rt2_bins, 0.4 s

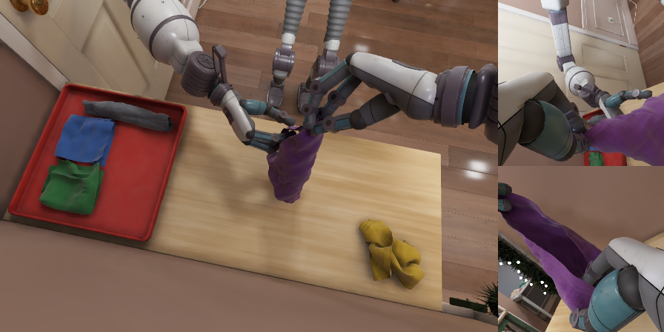R 689 -105 162, -7 98 -19, 100 7 0, 13, tips 21 41 153, 30 75 155, 6 75 154. L 767 -81 363, 31 -56 -77, 87 49 -1, 0, tips 20 -51 154, 31 -63 155, 7 -61 153. Base. Camera 980 -177 765, -29 -1 -96, -14 99 3

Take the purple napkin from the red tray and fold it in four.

0 128 128 128 128 128 128 239 128 131 128 128 124 128 128 126 128 128 128 128 128 128 128 255 128 128 128 128 128 128 128 128 128 128 128 128
